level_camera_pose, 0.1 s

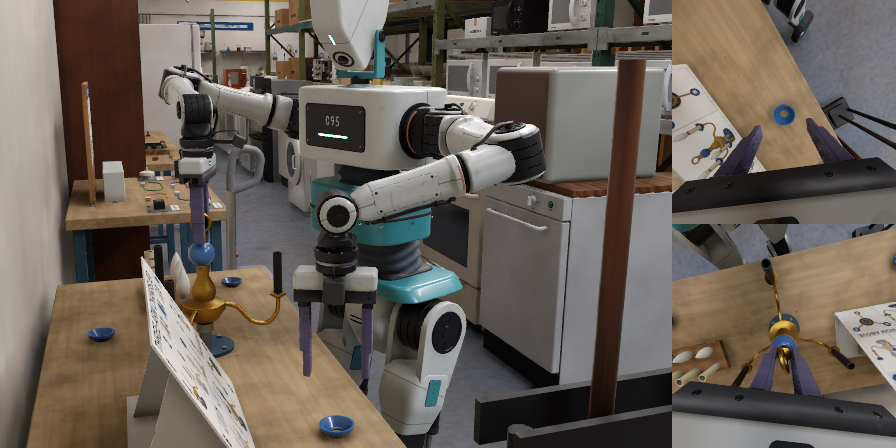R -279 348 1436, 0 100 0, -4 0 -100, 25. L 0 481 1076, 0 100 0, 99 0 -10, 82. Base. Camera 597, 0 22 98, 100 0 0
R430587609500600500496500400025 L500620519500600500599500490082 B500500500

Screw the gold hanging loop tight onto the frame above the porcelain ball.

R430587609500600500452500412015
